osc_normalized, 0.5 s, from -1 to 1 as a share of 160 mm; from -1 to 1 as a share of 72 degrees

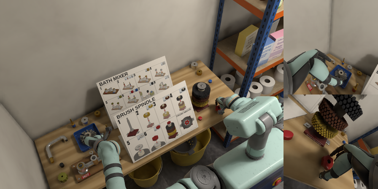R 438 -210 21, 0 0 -100, 97 -23 0, 39, tips 12 4 105, 13 75 106, 6 37 62. L 515 503 261, 66 -35 -66, -47 -88 0, 41, tips 13 -2 104, 12 -76 106, 5 -37 62. Base. Camera -192 533 1347, 57 -24 -78, -49 -87 -9

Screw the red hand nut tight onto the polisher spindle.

[0.019, -0.001, -0.003, 0.000, 0.000, 0.000, 0.22, 0.000, 0.028, 0.000, 0.000, -0.042, 0.000, 0.000, 0.000, 0.000, 0.000, 0.000, 0.000, 0.000, 0.000, 0.000, -0.02, 0.000, 0.000, 0.000, 0.000, 0.000, 0.000, 0.000, 0.000, 0.000, 0.000, 0.000, 0.000]
